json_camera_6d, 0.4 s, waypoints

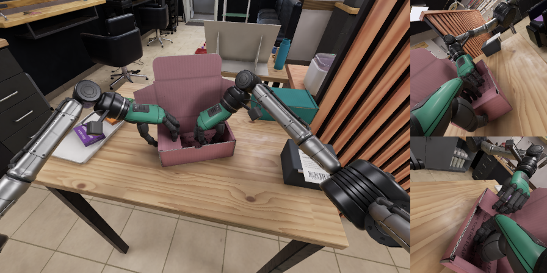R 14 23 580, -1 72 69, -98 13 -15, 0, tips 15 41 121, 20 53 123, 4 57 123, -12 61 121, -28 63 109. L -121 10 535, 22 66 72, -94 33 -2, 40, tips 15 -20 125, 21 -74 126, 4 -75 125, -12 -74 122, -28 -76 109. Base. Head -6 34. Camera 434, 2 -72 -69
{"right": {"position": [0.014, 0.023, 0.580], "rotation": [0.201, 0.677, -0.708, -0.980, 0.135, -0.149], "gripper": 0.000, "thumb": [0.015, 0.041, 0.121], "index": [0.020, 0.053, 0.123], "middle": [0.004, 0.057, 0.123], "ring": [-0.012, 0.061, 0.121], "little": [-0.028, 0.063, 0.109]}, "left": {"position": [-0.121, 0.010, 0.535], "rotation": [0.253, 0.671, -0.697, -0.942, 0.335, -0.020], "gripper": 0.040, "thumb": [0.015, -0.020, 0.125], "index": [0.021, -0.074, 0.126], "middle": [0.004, -0.075, 0.125], "ring": [-0.012, -0.074, 0.122], "little": [-0.028, -0.076, 0.109]}, "base": [0.000, 0.000, 0.000], "head": [-0.106, 0.593]}

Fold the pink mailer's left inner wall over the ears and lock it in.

{"right": {"position": [0.015, 0.035, 0.591], "rotation": [0.200, 0.668, -0.716, -0.980, 0.137, -0.147], "gripper": 0.007, "thumb": [0.015, 0.037, 0.123], "index": [0.021, 0.058, 0.124], "middle": [0.004, 0.059, 0.125], "ring": [-0.012, 0.061, 0.121], "little": [-0.028, 0.063, 0.109]}, "left": {"position": [-0.125, 0.024, 0.551], "rotation": [0.254, 0.669, -0.699, -0.967, 0.198, -0.162], "gripper": 0.029, "thumb": [0.015, -0.027, 0.123], "index": [0.021, -0.069, 0.125], "middle": [0.004, -0.073, 0.125], "ring": [-0.012, -0.069, 0.122], "little": [-0.028, -0.070, 0.109]}, "base": [0.000, 0.000, 0.000], "head": [-0.106, 0.593]}
